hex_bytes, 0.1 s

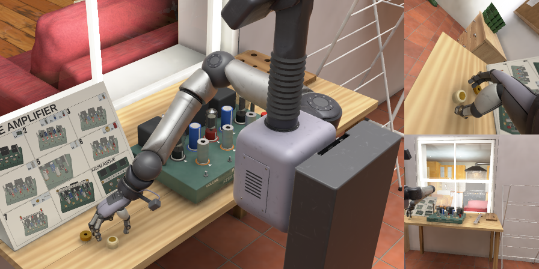R -201 1037 1160, 0 100 0, -96 0 -29, 55, tips 12 5 104, 20 73 105, 6 72 105, -8 34 55. Base. Camera 1080, 1 54 84, 100 -2 0

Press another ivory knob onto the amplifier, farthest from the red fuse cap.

800800800800800800520800800800800800800800800800800800800800800800
